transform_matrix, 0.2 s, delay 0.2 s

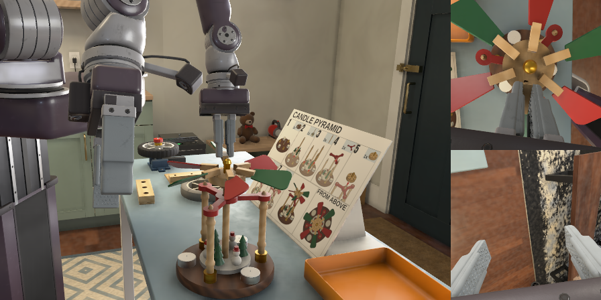R 323 -439 304, 15 -47 -87, 49 -73 48, 94. L 373 -39 246, 9 -28 -96, -95 -31 0, 11. Base. Camera 512 -824 459, -17 95 -26, 98 18 2
right matrix: 0.861 0.485 0.151 0.323 0.494 -0.731 -0.470 -0.439 -0.118 0.479 -0.870 0.304; gripper: 0.094
left matrix: 0.299 -0.950 0.088 0.373 -0.909 -0.312 -0.276 -0.039 0.290 0.002 -0.957 0.246; gripper: 0.011
base: 0.000 0.000 0.000

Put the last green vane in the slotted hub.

right matrix: 0.861 0.485 0.151 0.323 0.494 -0.731 -0.470 -0.439 -0.118 0.480 -0.869 0.304
left matrix: 0.299 -0.950 0.090 0.373 -0.909 -0.312 -0.277 -0.039 0.291 0.001 -0.957 0.240; gripper: 0.000
base: 0.000 0.000 -0.001
